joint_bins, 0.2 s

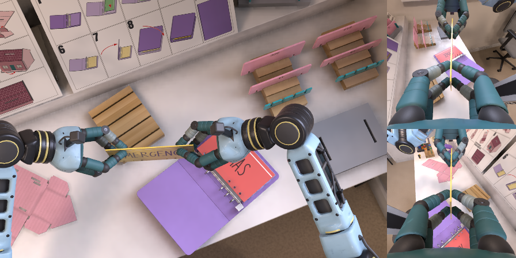R joints 48 13 -37 82 89 -84 35, 488 58 245, -18 82 -54, 98 20 -2, 0, tips 19 -8 131, 19 6 131, -19 6 130, -19 -8 130. L joints 15 33 7 110 90 -96 39, 459 196 248, 17 -82 -54, -98 -21 1, 0, tips 19 5 130, 19 -7 130, -19 -7 130, -19 5 130. Torso joints 718. Base. Camera 241 18 1310, 26 3 -96, 14 -99 1

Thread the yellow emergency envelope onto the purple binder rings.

128 128 128 128 128 128 128 0 128 136 122 128 117 118 128 117 119 128 140 118 128 128 128 128 128 128 128 0 128 146 139 128 100 147 128 101 146 128 154 146 128 128 128 128
